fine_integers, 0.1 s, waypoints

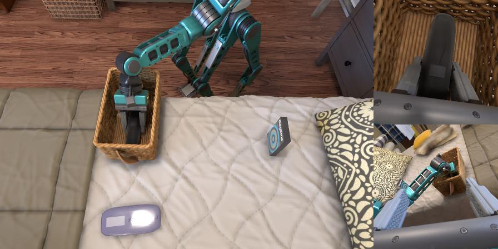R 436 -94 1041, 30 91 -28, 84 -39 -38, 94. L 583 290 738, 31 45 -84, 82 -58 0, 46. Camera 647 662 1443, -27 -36 -89, -83 55 3
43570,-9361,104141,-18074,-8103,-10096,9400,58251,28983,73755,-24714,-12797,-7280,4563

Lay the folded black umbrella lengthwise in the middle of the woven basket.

43520,-9414,104136,-18071,-8105,-10100,9400,58260,28963,73758,-24677,-12865,-7325,8263
